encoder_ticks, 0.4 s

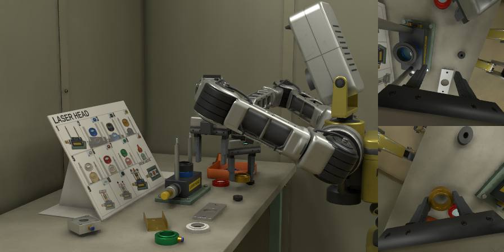R joints 114 40 -103 121 -72 83 -56, 350 -121 41, 0 0 -100, 72 69 0, 55. L joints 118 21 -95 96 116 -92 -20, 400 36 123, 1 0 -100, -100 8 -1, 66. Torso joints 227. Base. Camera -50 1498 441, 33 -93 -14, -94 -33 0
3349,2498,879,3421,1227,2998,1413,55,3387,2284,964,3139,3364,1001,1817,66,227,0,0,2048

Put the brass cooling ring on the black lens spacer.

3375,2397,880,3333,1273,2991,1567,45,3365,2471,959,3297,3328,997,1638,66,228,0,0,2048
